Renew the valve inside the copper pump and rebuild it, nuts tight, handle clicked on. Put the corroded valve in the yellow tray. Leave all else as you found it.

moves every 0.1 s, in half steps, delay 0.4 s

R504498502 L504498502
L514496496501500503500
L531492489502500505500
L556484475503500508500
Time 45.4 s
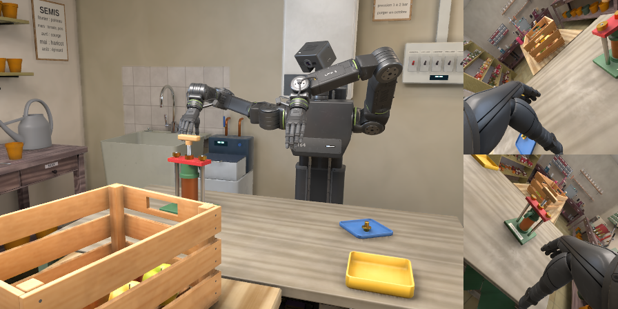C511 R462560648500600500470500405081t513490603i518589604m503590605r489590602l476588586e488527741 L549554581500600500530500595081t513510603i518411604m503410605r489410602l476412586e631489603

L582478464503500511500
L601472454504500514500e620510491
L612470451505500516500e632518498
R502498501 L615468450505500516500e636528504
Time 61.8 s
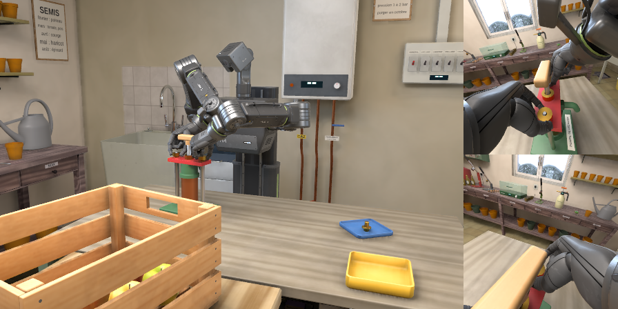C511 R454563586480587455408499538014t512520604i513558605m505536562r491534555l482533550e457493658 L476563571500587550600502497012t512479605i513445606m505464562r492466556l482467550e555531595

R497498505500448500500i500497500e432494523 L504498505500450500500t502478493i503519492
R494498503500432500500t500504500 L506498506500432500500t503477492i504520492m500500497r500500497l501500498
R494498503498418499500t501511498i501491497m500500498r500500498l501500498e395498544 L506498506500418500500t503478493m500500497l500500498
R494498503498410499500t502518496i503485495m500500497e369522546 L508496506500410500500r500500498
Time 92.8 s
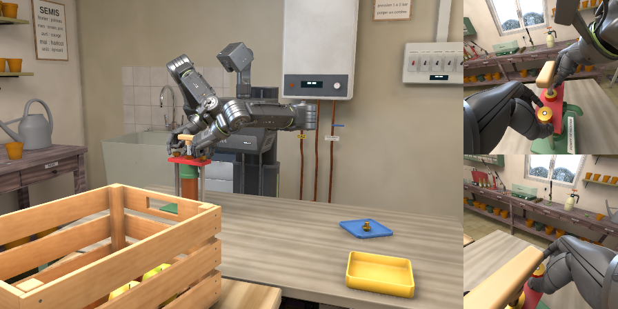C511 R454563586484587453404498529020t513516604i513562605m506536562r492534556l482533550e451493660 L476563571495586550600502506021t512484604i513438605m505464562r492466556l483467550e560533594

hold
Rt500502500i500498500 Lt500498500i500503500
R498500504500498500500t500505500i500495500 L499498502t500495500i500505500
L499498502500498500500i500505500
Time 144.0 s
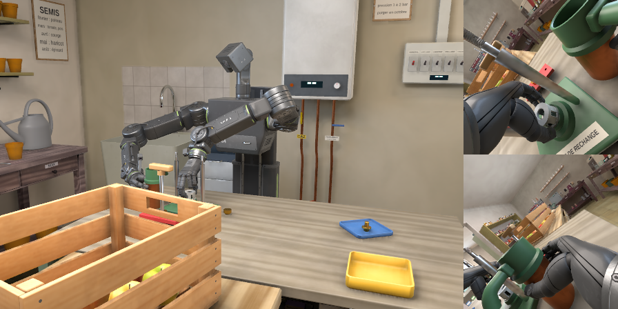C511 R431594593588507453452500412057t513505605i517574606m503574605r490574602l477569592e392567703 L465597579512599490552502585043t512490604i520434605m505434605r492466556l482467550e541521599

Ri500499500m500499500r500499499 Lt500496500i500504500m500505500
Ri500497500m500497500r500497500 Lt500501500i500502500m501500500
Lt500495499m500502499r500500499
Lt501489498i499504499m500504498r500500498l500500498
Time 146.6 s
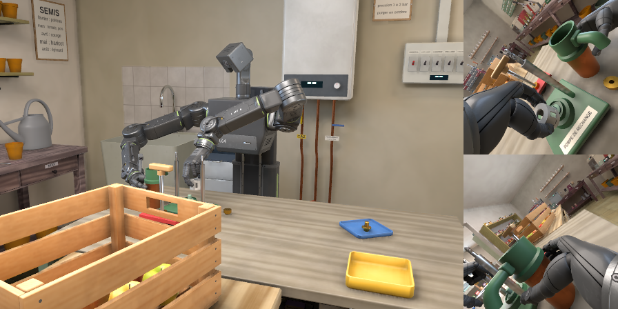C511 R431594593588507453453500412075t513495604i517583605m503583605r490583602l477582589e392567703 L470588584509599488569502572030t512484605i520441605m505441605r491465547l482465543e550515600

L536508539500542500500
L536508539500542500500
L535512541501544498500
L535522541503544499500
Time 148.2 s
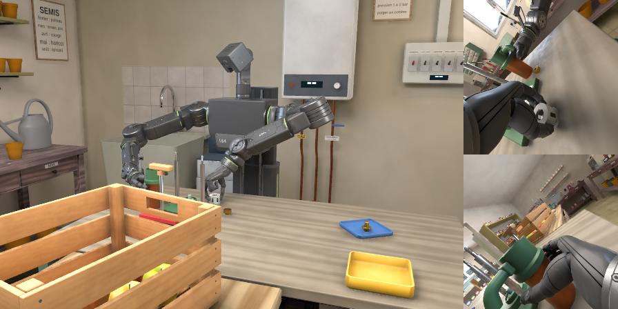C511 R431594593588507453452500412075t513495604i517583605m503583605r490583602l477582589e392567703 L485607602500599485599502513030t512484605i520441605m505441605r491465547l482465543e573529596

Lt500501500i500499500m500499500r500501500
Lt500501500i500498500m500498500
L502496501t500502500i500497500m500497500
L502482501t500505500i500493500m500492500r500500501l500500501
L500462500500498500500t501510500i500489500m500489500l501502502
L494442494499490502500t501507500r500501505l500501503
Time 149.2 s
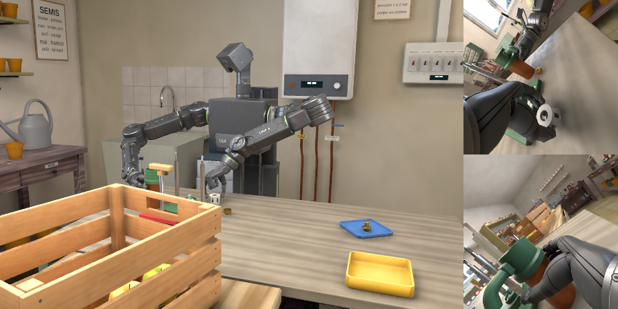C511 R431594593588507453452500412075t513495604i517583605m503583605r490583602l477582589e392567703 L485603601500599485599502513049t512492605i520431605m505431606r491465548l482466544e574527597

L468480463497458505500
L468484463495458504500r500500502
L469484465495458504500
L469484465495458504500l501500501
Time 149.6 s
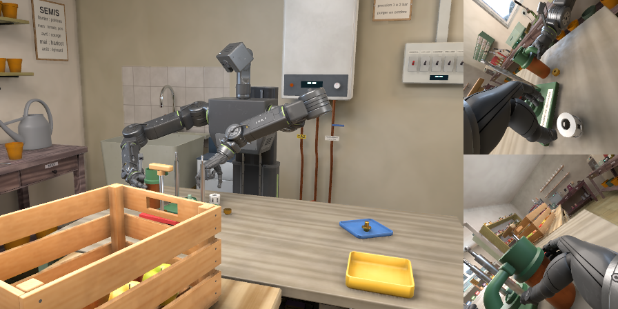C511 R431593593588507453452500412075t513495604i517583605m503583605r490583602l477582589e392567703 L480594597501599484595504531053t513494605i520428605m505428606r492466553l482468549e571522598

L469484465495458504500r500500501e445494501
L470484464497458505500
L470484464497458505500
L471484464498460504500
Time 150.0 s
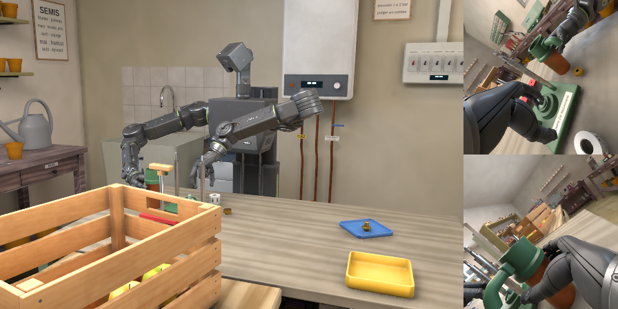C511 R431594593588507453452500412075t513495604i517583605m503583605r490583602l477582589e392567703 L475591590503598483584507554053t513494605i520428605m505428606r492466555l482468549e564522597

L472484467496462503500
L478488473496470503500
L485490481496478503500
L494494490
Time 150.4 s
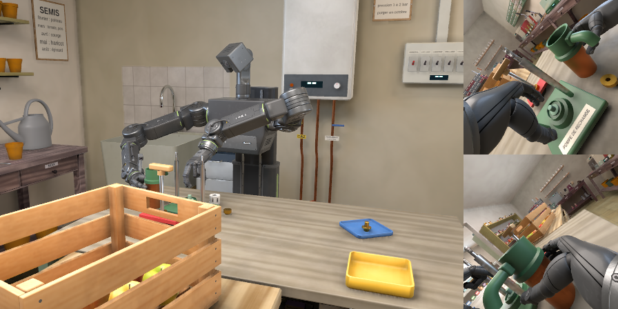C511 R431594593588507453452500412075t513495604i517583605m503583605r490583602l477582589e392567703 L469589583505598483568510573053t513494605i520428605m505428606r492466555l482468550e555522597

hold
L502498501
hold
hold
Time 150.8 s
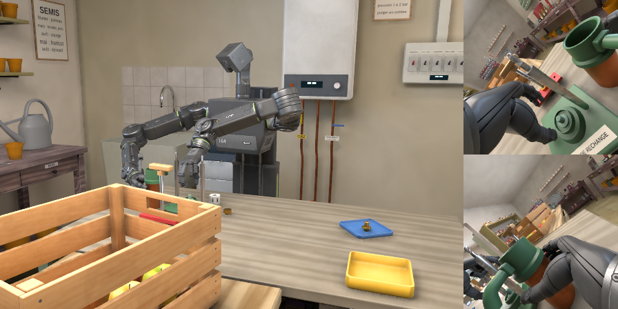C511 R431594593588507453452500412075t513495604i517583605m503583605r490583602l477582589e392567703 L465587579507598482553512584053t513494605i520428605m505428606r492466555l482468550e547522598

L502506501t500496500i499505500m500505500
L502514501500498500500
L502520501i500505500m500505500
L502520501t500496500i500505500m500505500
L502520501t500496500i500505500m500506500e494508499
L502520501t500496500i500505500m500506500e494506499
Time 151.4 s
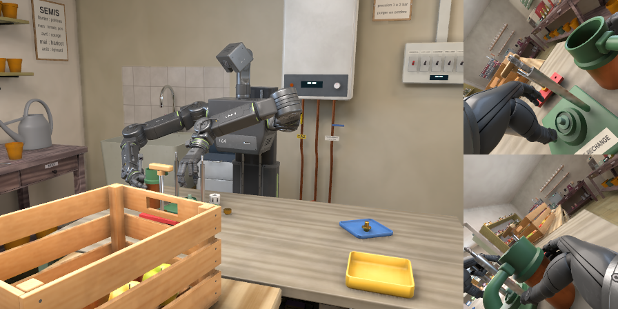C511 R431594593588507453452500412075t513495604i517583605m503583605r490583602l477582589e392567703 L465587579507598482553512584052t513493605i520429605m505428606r492466555l482468550e547522598

L502520501t499496500i500505500m500506500
L502520501t499496500i500505500m500506500
L502520501t500495500i500505500m500506500
L504520502t500495500i500505500m500506500
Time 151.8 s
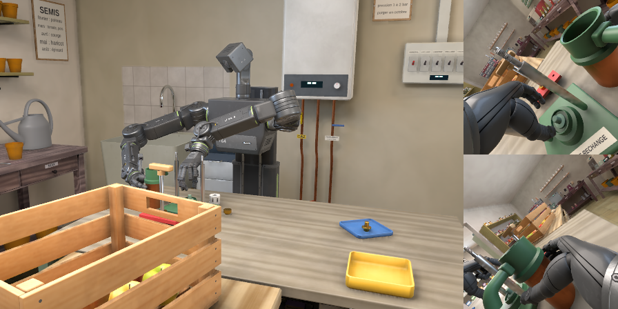C511 R431594593588507453452500412075t513495604i517583605m503583605r490583602l477582589e392567703 L465591579507598482552512584040t513488605i520436605m505435606r492466555l482468550e546524597

L504520502t500495500i500505500m500506500
L502518501t500495500i500505500m500506500
L502512501t500494500i500505500m500506500
Lt500494500i500505500m500506500
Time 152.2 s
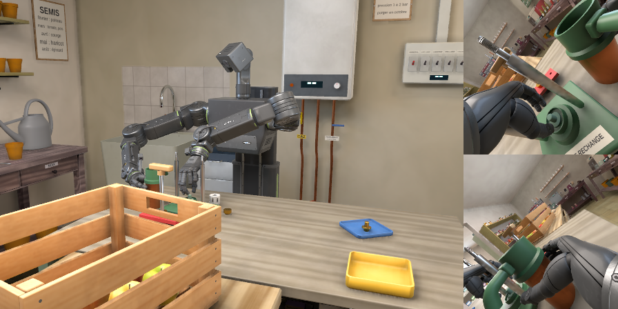C511 R431594593588507453452500412075t513495604i517583605m503583605r490583602l477582589e392567703 L465595578507598482552512584027t513483605i520442605m505444606r492466555l482468550e545526597

Lt500494500i500505500m500506500
Lt500494500i500505500m500506500
Lt500499500i500506500m500503500
Li500506500m500501499
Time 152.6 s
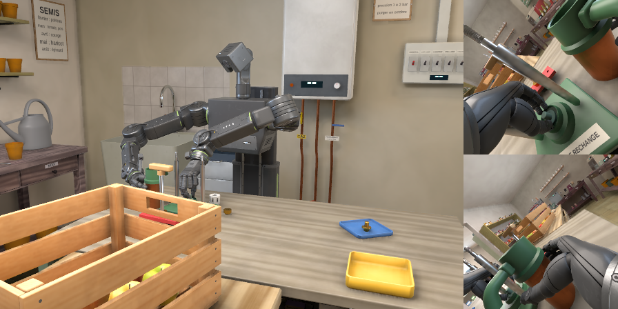C511 R431594593588507453452500412075t513495604i517583605m503583605r490583602l477582589e392567703 L465598578507598482552512584016t513478605i520447605m505450606r492466555l482468550e544528597

L502500501t500494498i500502499m500504498
Lt501487497i499503498m500507497r500500499l500499499
Lt501484495i498504497m499508496r500500497l500500498
hold
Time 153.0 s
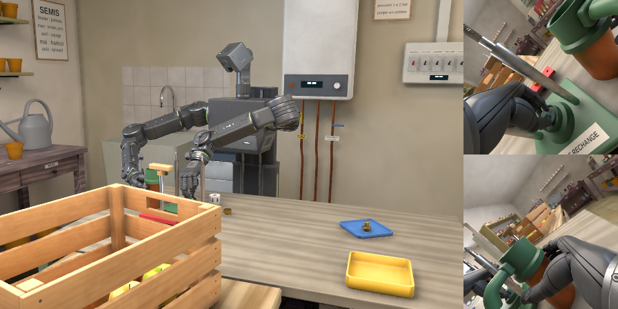C511 R431594593588507453452500412075t513495604i517583605m503583605r490583602l477582589e392567703 L465598579507598482552512584007t513474605i520453606m505455607r492466555l482468550e544528597

Ll501500498
L502498501r500500498l501500498
L502492501t501487496i499506498r500500498
L502486501
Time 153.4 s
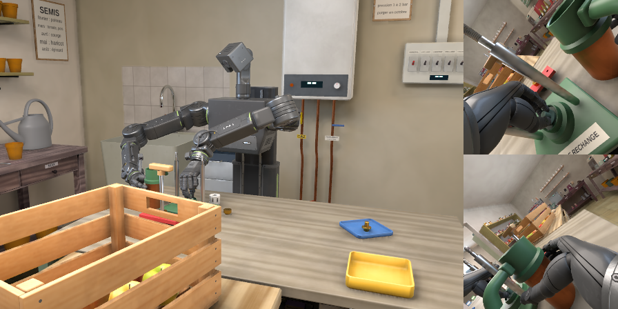C511 R431594593588507453452500412075t513495604i517583605m503583605r490583602l477582589e392567703 L465598579507598482552512584005t513472605i520454605m505455606r492466554l482467549e544528597

L502480501r500500498l500500498
L502480501t501486496i498508497r500500498
L504484502t501485495i498509497m500507497r500500498l500500498
Lt501483494i498510496m500508496r500499498l500499498
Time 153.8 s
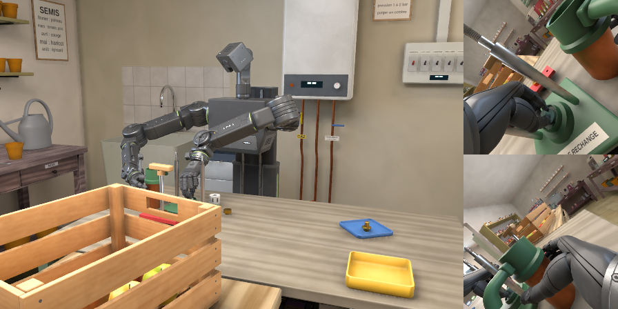C511 R431594593588507453452500412075t513495604i517583605m503583605r490583602l477582589e392567703 L465598579507598482552512584004t513471605i520453605m504456606r492466551l483467547e544528597

Lt500488496i498508497m501505497
hold
Lm500505498r500499499l500499499
R501498503 L501496503t500489496i498506497m499505498
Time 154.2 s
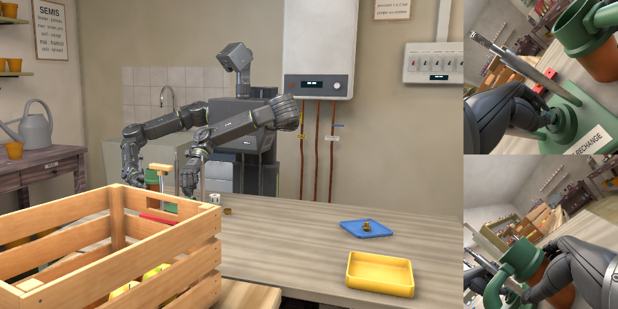C511 R431593593588507453452500412075t513495604i517583605m503583605r490583602l477582589e392567703 L465595579507598482552512584003t513471605i520453606m504457606r492467549l482467545e545526597

R485498512 L501480503t499490497i499506498m499504499
R466492521 L502460501t499491497r499499499l500499500e503474506
R447474531 L502430501t499492498
R441450534 L504406502r500499500
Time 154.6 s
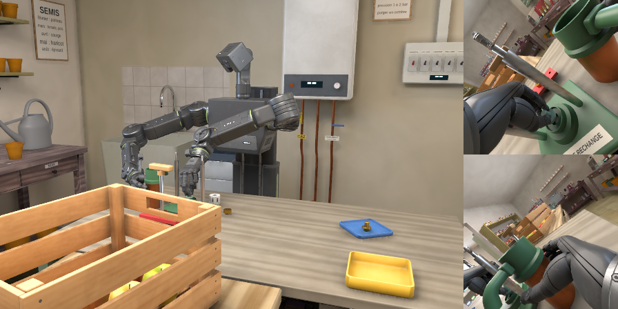C511 R431594593588507453452500412075t513495604i517583605m503583605r490583602l477582589e392567703 L465595578507598482552512584004t513471605i520453606m506456605r492465548l482466544e545526597

R456416527 L504386502r500500501l500500501e517444516
R478388516 L504378500t499491497e513424527
R495372504 L503376499t500490497e510422532
R502366501 L502376501r500500499e507420538
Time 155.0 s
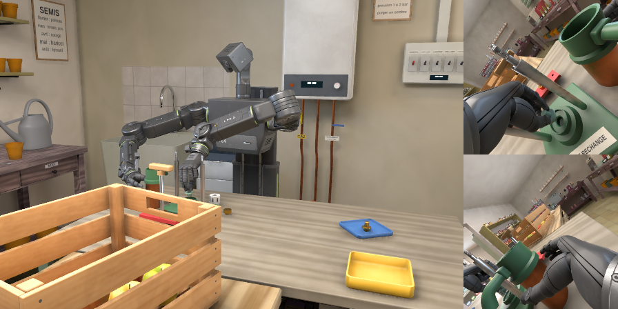C511 R424591597588507452452500412075t513495604i517583605m503583605r490583602l477582589e390562708 L464587578507598482552512584004t513471605i521453606m505456606r491464547l482465543e546520598

R504366502 L502380501i498506497l500500499e506428540
R504366502 L502388501e506440535
R504368502 L504410502e505458525
R504376500 L504434502e502468522
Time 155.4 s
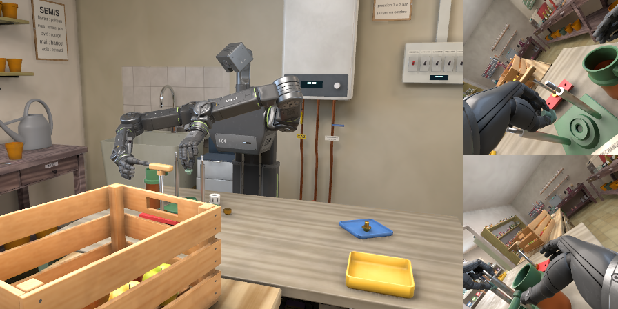C511 R420576599588507453452500412075t513495604i517583605m503583605r490583602l477582589e388553711 L465569578507598482552512584004t513472605i521453606m505457606r491464548l481465544e549511602

R503398499 L504462500e499480515
R502424501e508442497 L503482499
R502454501
hold
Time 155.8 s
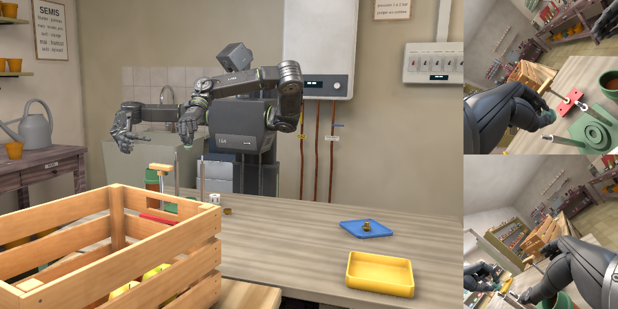C511 R420553599588507452452501412075t513495604i517583605m503583605r489583602l477582589e387540714 L464550579507598482552512584004t513472605i521453605m505457606r492464547l481465543e550500608

hold
hold
hold
B497505494
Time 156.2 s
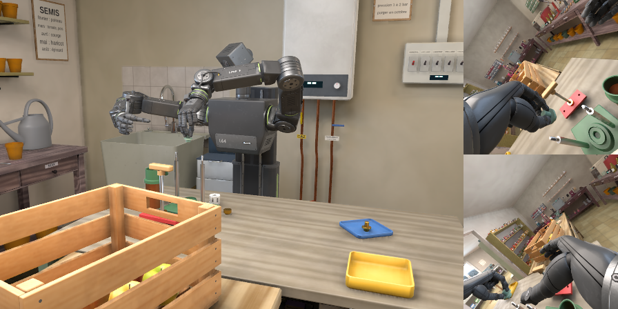C511 R420538599588507453452500412075t513495604i517583605m503583605r490583602l477582589e388529714 L465545578507598482552512584004t513472605i520453605m505457606r492464547l481465543e550497610

B492514482
B485525468
B480534457
B475543447
B472551438
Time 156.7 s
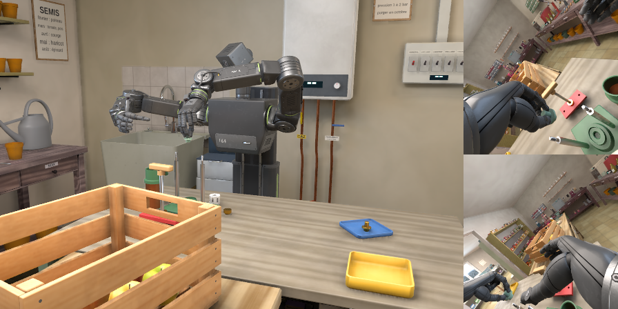C511 R420538599588507452452500412075t513495604i517583605m503583605r490583602l477582589e389528715 L464546579507598482553512584004t513472605i520453605m505457606r492464547l481465543e550497610

Lt499493498i498505498m500503498r500500501l501500501 B469556431
B468559426
Lr500500502l501501501 B467561424
Ll500501501 B468560425
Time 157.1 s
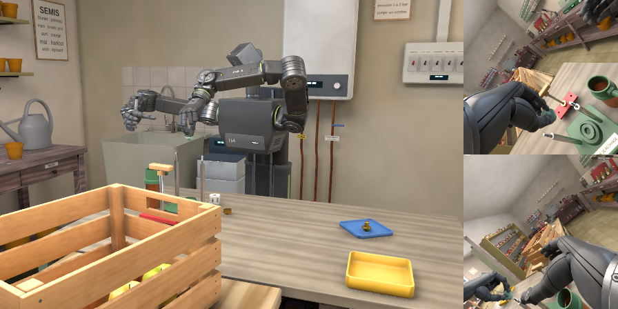C511 R423537613581507442442500418075t513495604i517583605m503583605r489583602l477582589e406528731 L465545587505598481562512578004t513472605i520453605m505457606r492464547l481465543e554497607

B469558429
B471553434
B474547442
B478539451
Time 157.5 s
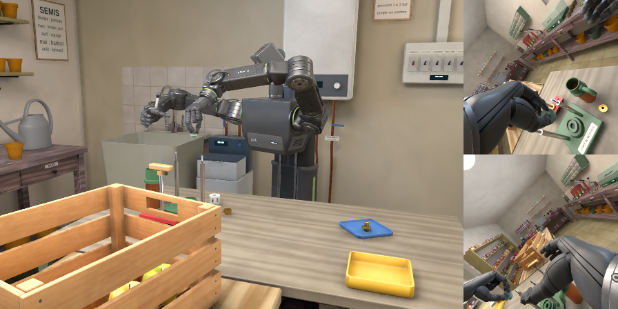C511 R433537635568507427427500432075t513495604i517583605m503583605r489583602l477582589e440528754 L468545601501598481577512563004t513472605i520453605m505457606r492464548l482465544e559497603

B483530462
B488519475
B494509488
hold
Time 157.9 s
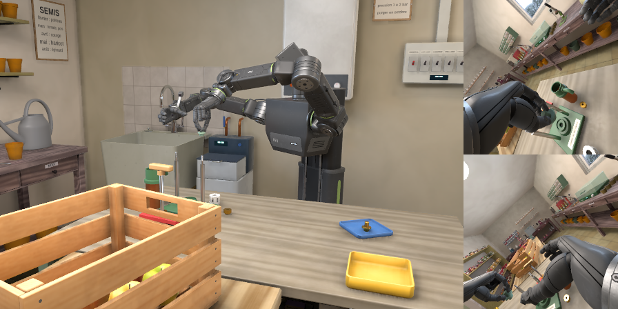C511 R447537654551507414414500449075t513495604i517583605m503583605r490583602l477582589e482529770 L475545614496598481588512546004t513472605i520453605m505457606r492464549l482466545e564497596

hold
hold
R506496501
hold
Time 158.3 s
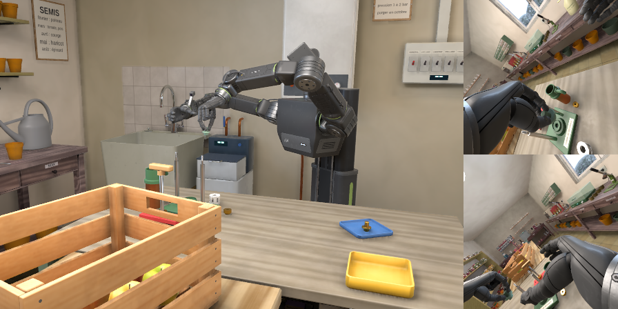C511 R452537659545507411411500455075t513495604i517583605m503583605r490583602l477582589e491529772 L477545617495598481591512540004t513472605i520453605m505457606r492464549l482466545e565497595

hold
hold
hold
L517504480500498500500
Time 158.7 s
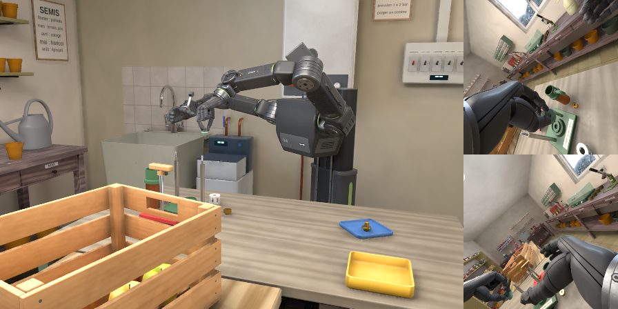C511 R451538660545507411411500455075t513495604i517583605m503583605r489583602l477582589e491528773 L476545618495598481591512540004t513472605i520453605m505457606r492464549l482466545e565497595

L533510459499494502500
L551516434499492502500
L559520418499490502500e556510450
L568524405499488502500e567514445
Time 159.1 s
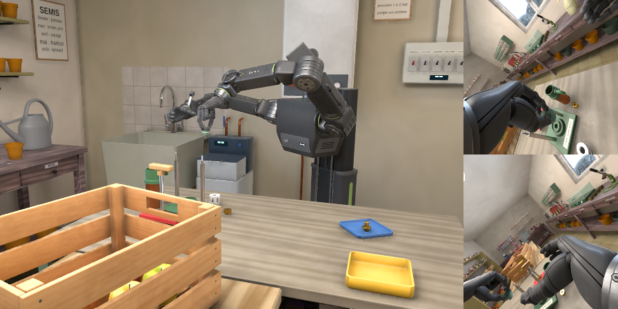C511 R451538660545507411411500455075t513495604i517583605m503583605r489583602l477582589e491528773 L476545618495598481591512540004t513472605i520453605m505457606r492464549l482466545e565497595

L574526399497486501500t498492497i499506498e575520444
L578530394497484501500t498491497e579528445
L578528392497484501500t498490497i499507498r500500499e582532448
L578528392497486501500l501499499e584536452
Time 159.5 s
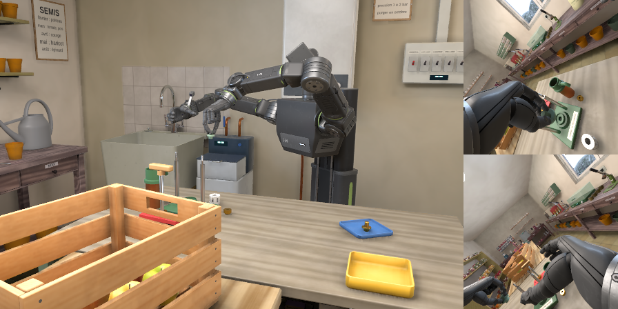C511 R451537660545507411411500455075t513495604i517583605m503583605r489583602l477582589e491528773 L484549606495598481589513544004t513472605i520453605m505457606r492464549l482466545e575498586

L578530392497486501500e587542455
L578530394497486501500t500490497m500504498e587546460
L578530394498484504500e586550466
L577528393496484503500e585550472
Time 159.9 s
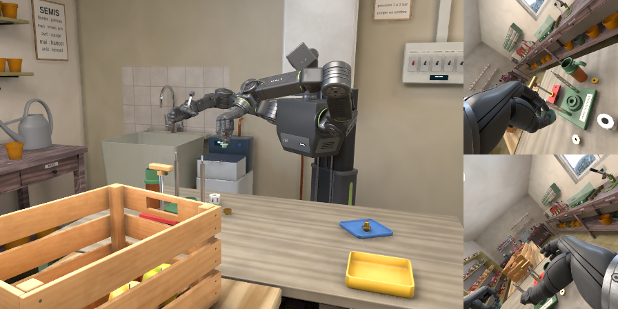C511 R451538660545507411411500455075t513495604i517583605m503583605r489583602l477582589e491528773 L496553590496598479585515551004t512472605i520453605m505456606r492464549l482466545e586502578

L577528393497484501500e582566473
L577528393497486501500t502490497r500499499e577576478
L577530393497486501500e577582482
L578530392496486503500e573578491
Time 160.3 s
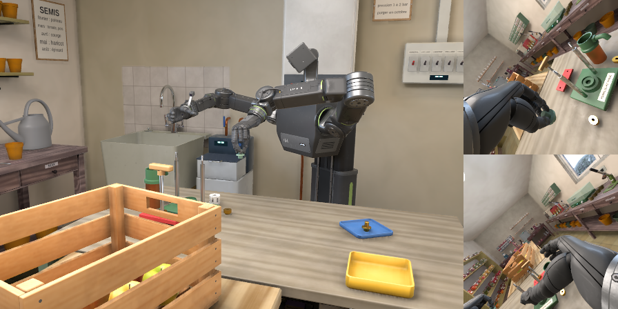C511 R451537660545507411411500455075t513495604i517583605m503583605r489583602l477582589e491528773 L509558571496597478580516557004t511471605i521454605m505456606r492465548l482465544e602510571

L578530394496484503500
L578530394497484501500
L578528394497484501500
L577528393497486501500
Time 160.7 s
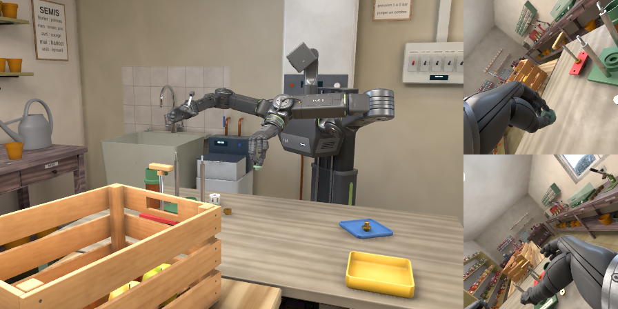C511 R451537660545507411411500455075t513495604i517583605m503583605r489583602l477582589e491528773 L522564552497597476575518564004t512471605i521454605m505456606r492464548l482465544e617523567

L577528393496486503500
L576528395496486503500
L576528395496484503500
L576528395496484503500
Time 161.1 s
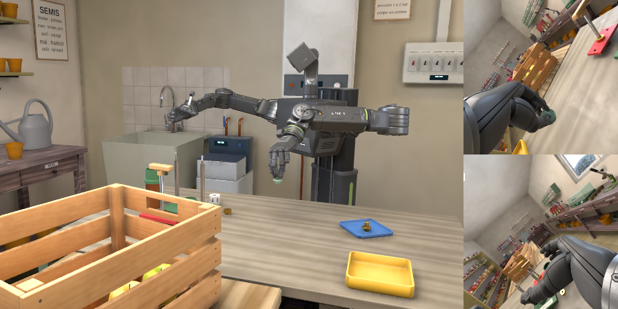C511 R452537660545507411411500455075t513495604i517583605m503583605r489583602l477582589e491528773 L535569533498597475568519570004t512471605i521454605m505456606r492464548l482465544e628534567

L577528393496486503500
L577526393496486503500
L577526393496486503500
L576526395496484503500
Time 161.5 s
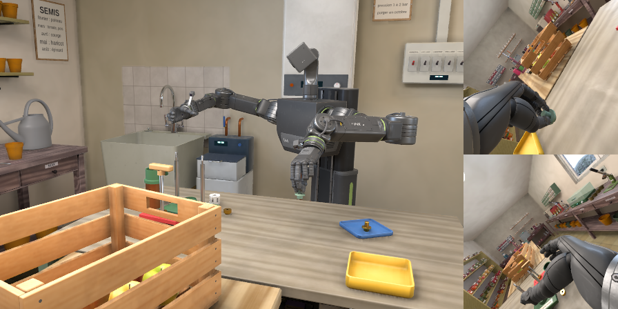C511 R452537660545507411411500455075t513495604i517583605m503583605r489583602l477582589e491528773 L550575512499596474561521576004t512471605i521454605m505456606r492464548l482465544e636541569

L576528395496484503500
L574526394496486500500t502490497
L573528396497486501500
L568528400496486503500
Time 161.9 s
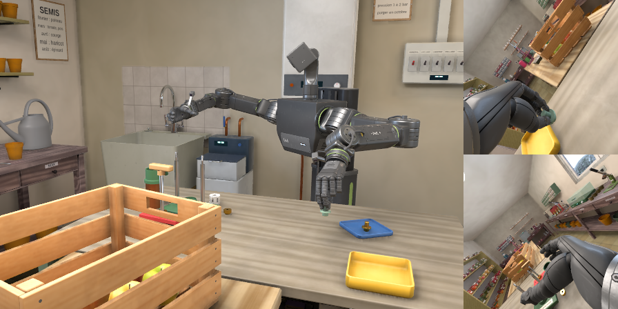C511 R452537660545507411411500455075t513495604i517583605m503583605r489583602l477582589e491528773 L562580495500596473555523580004t512471605i521454605m505456606r492464548l482465544e637542569

L564530409496486503500
L544534433495490502500
L525536461
L508526484
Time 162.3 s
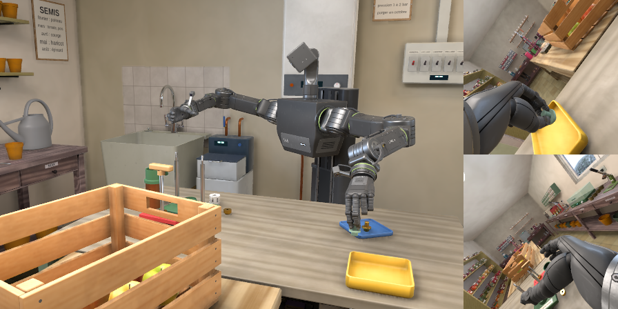C511 R452537660545507411411500455075t513495604i517583605m503583605r489583602l477582589e491528773 L575585477502596472548524585004t512471605i521454605m505456606r492464548l482465544e632541568

hold
Lt502493498i498505498m500503499r500501500
L498498504r500501501
Ll500501501
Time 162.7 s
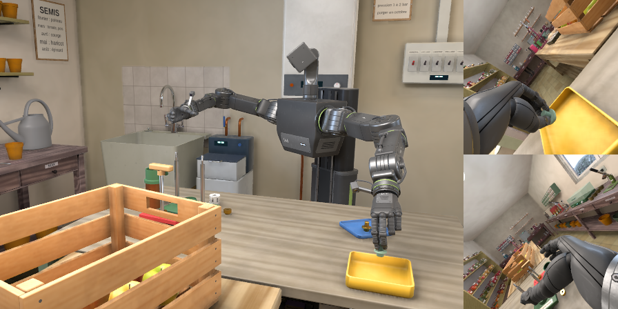C511 R452537659545507411411500455075t513495604i517583605m503583605r489583602l477582589e491528773 L584593463502596470542526587004t513471605i521454605m505456606r492464548l482465544e620542564

L500500504m500502499
L500508504
L499520506
L497536505
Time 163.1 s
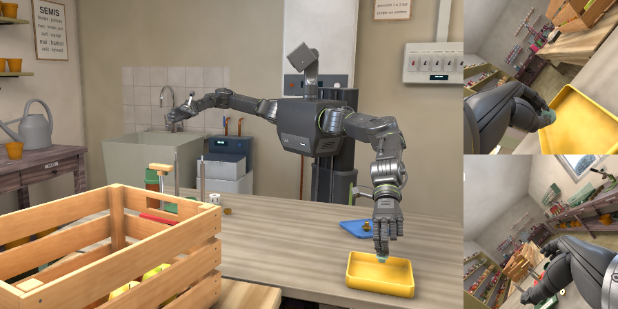C511 R452537660545507411411500455075t513495604i517583605m503583605r489583602l477582589e491528773 L585594463503595470542526587004t514472605i520453606m505457606r492465548l482465544e620543564

L497546505
L500542504
L500532504t499493498r500500501
L500516504
